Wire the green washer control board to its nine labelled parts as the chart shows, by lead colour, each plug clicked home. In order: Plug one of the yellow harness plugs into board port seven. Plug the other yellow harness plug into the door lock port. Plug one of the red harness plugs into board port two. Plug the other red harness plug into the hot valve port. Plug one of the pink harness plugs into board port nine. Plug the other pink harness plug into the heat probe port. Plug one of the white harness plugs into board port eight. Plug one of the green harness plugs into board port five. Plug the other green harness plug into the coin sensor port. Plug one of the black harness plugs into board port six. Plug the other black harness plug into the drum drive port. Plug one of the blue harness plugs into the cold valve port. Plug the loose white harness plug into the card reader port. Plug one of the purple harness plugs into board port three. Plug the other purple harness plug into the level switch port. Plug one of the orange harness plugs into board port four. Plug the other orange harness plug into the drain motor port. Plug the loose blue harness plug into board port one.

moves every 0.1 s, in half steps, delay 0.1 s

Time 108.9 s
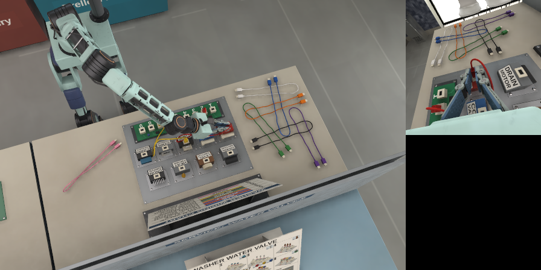C569 R535869398574563524531500405011e418779419

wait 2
R499494496
R497488497500500500500
R497486497501500491500
R497490499504500483500
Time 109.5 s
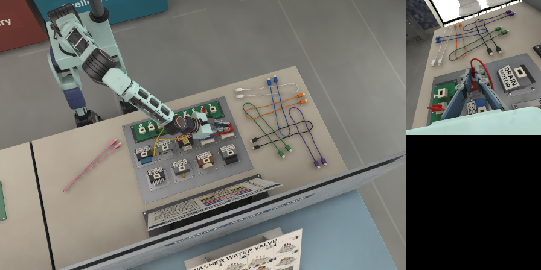C569 R535868398573564524531500405011e418778419

R497494497507500480500
R495494498507500480500
R495492498506500478500
R495494498505500481500
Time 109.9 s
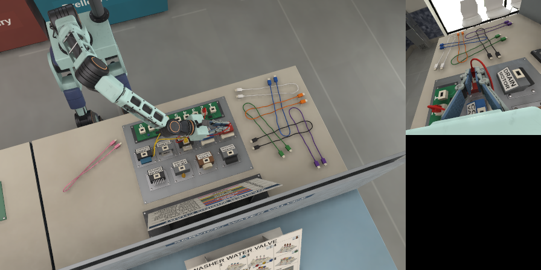C569 R534866397581553526531499405011e411783413

R496496500504500488500
hold
hold
hold
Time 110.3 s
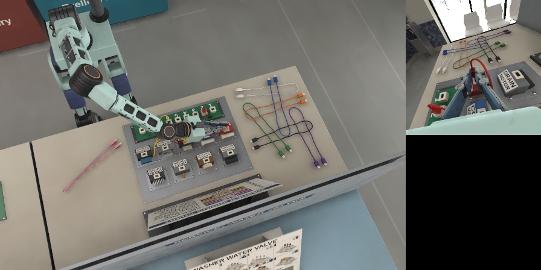C569 R533865397586544527530499405011e405788409

R502502499
R503506501501500497500
R501510502505498496500
R500512500504498494500
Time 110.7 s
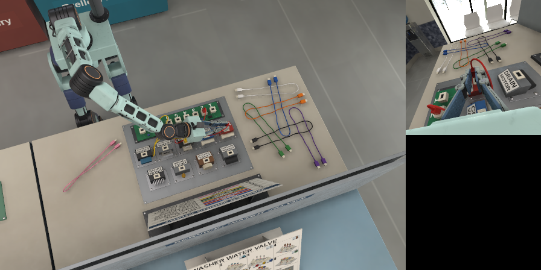C569 R534866397586543527531500405011e406789409

R501512502504498494500
R501510502505500496500
R497508499
R497506497
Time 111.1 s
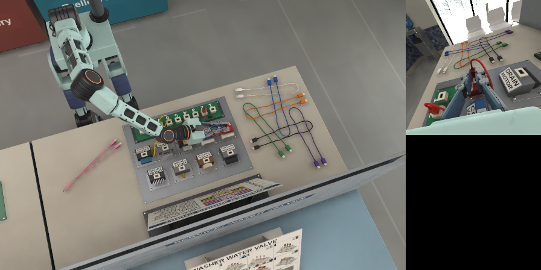C569 R534868397587539530531502405011e405794408

R500508500
R503508501
R501506502
hold
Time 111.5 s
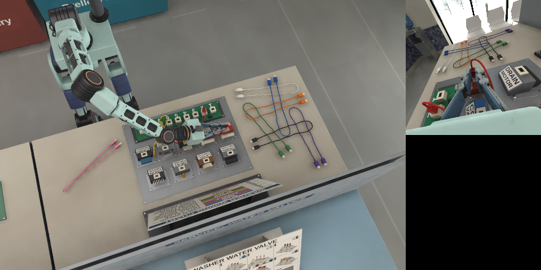C569 R534870397587539530531502405011e405795408

R498502501
R499502498
R501504497
R504504500
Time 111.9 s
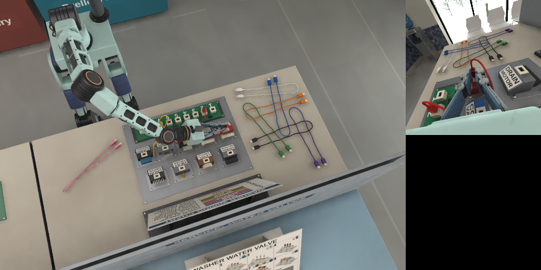C569 R533870397587539530531502405011e405795407

R505504502
R503504503
R501504504
R501506504
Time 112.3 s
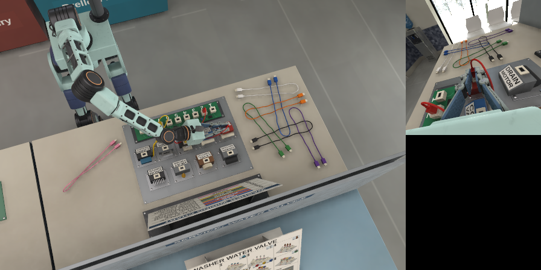C569 R534870397587539529531502405011e406795408

R501506502
R503508501
R504508500
R507510501
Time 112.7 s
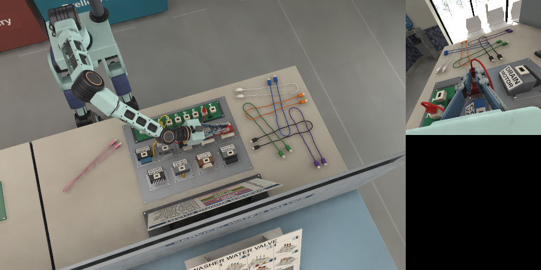C569 R534870397587539530531502405011e405796407

R502502499500500500500
R503504497
hold
hold
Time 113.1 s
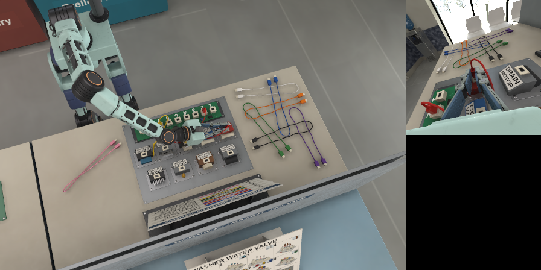C569 R534870397587539530532502405011e406796408

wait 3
R503506497
R501506497
hold
R501508497498500501500
R501510497
R501512497
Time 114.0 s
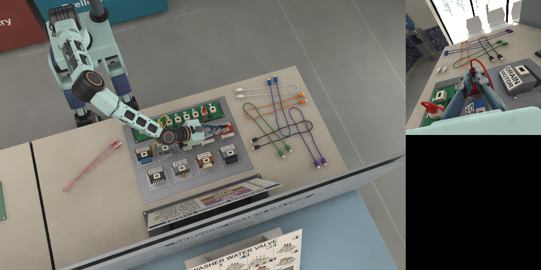C569 R534870397587538530532502405011e406796407

R501512497
R501512497
R503514497
R503518497
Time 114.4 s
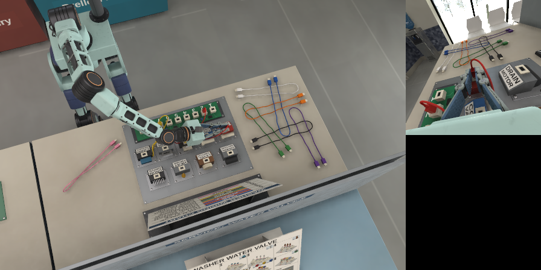C569 R534871397587538530532502405011e406797407

R503520497
R501522497
R503524497
R503526497
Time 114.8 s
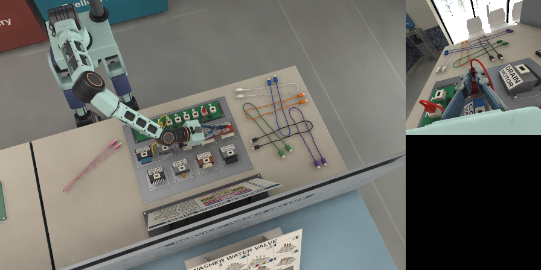C569 R534871397588538530532502405011e406798407

R503528497
R503528497
R503528497
R503530497
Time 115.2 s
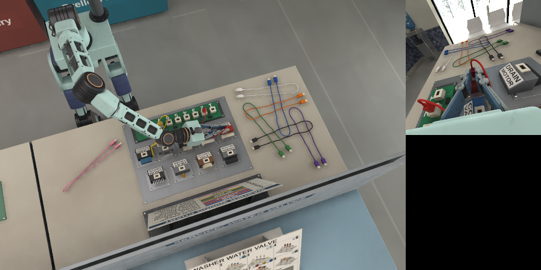C569 R534872397588537531532502405011e406799407

R503532497
R504506499501500502500
R504506499499500503500
hold
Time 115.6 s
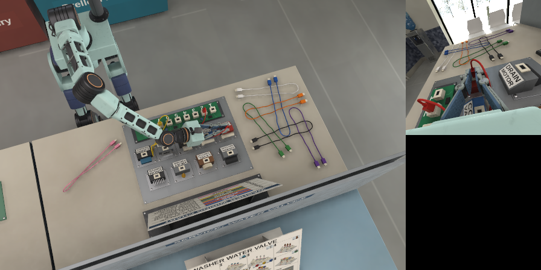C569 R534872397588537531532502405011e406799407

R504506499499502503500
hold
hold
R502502499500500500500
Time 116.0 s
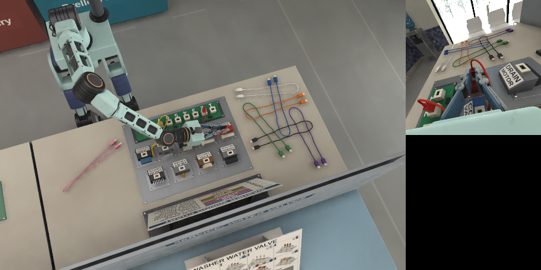C569 R534872397588538530532502405011e406798407

hold
hold
hold
R500500500
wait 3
R500500500500500500513
